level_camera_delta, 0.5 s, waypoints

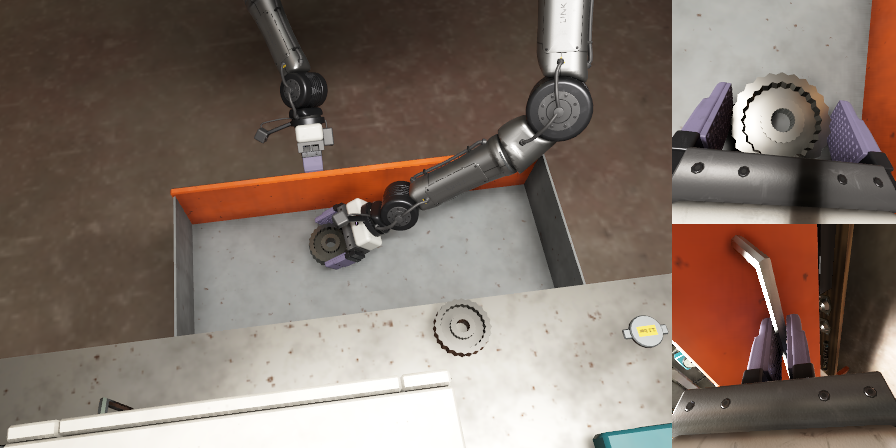R -70 1051 597, 10 56 -82, -7 83 55, 10. L -39 1091 463, -80 58 -18, -22 0 98, 89. Camera 1827, -2 91 42, 100 2 0

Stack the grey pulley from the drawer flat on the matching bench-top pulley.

R500500501500500500491 L505451496500500500490
